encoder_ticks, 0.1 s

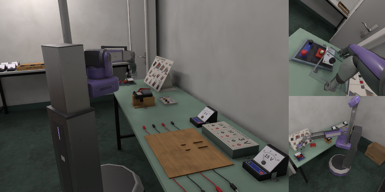R joints -30 84 199 11 -49 -19, 707 420 119, -1 -1 -100, 72 70 -1, 93, tips 15 -14 121, 22 105 118, 4 103 123, -12 104 119, -28 97 101. Torso joints 696. Base. Camera -777 -1274 606, 67 68 -31, 71 -71 -4
1712,3000,199,2175,1493,1827,93,15,-14,121,22,105,118,4,103,123,-12,104,119,-28,97,101,696,0,0,2048

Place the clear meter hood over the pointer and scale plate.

1696,2987,246,2261,1484,1682,88,13,-5,122,21,96,121,5,95,124,-12,99,120,-28,97,101,696,0,0,2048
